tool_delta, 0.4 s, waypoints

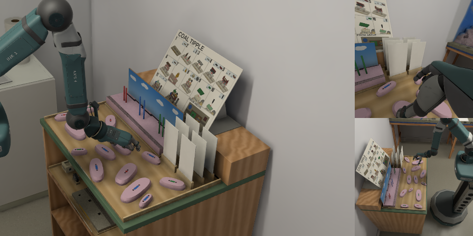R -109 1022 1395, 19 83 52, 95 -2 -31, 51, tips 15 1 125, 15 92 125, 6 44 75. Camera 1161, 4 54 84, 100 -7 0

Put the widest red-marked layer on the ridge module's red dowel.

R440503570494510508499t500500500i500500500m500500500
